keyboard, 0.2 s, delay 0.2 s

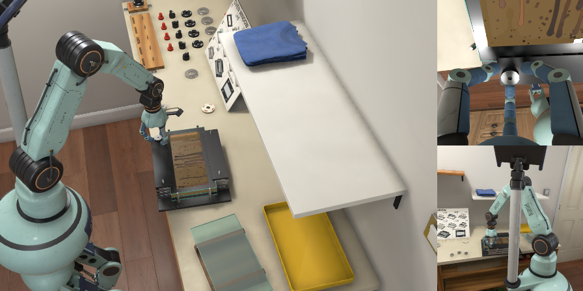R -264 1399 1349, 1 100 0, -40 0 -92, 37, tips 0 -26 147, 23 13 146, -23 13 147. Base. Camera 1491, -2 73 68, 100 3 0

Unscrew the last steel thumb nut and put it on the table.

> x10 thumb 0 2 0 index -2 -1 0 middle 3 -2 0
